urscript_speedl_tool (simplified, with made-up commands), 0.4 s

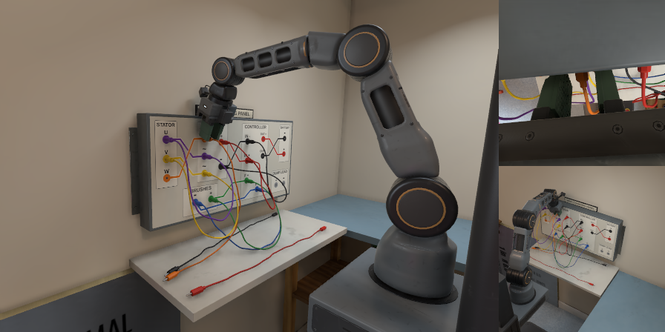R -116 30 818, -31 91 29, 66 -1 75, 27. Base. Camera 378, 0 15 99, 100 -3 0

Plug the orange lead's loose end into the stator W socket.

speedl(in_tool([-0.025, -0.014, -0.078, 0.05, -0.02, -0.11]), a=5)
rq_move(191)
set_base([0.000, 0.000, 0.000])
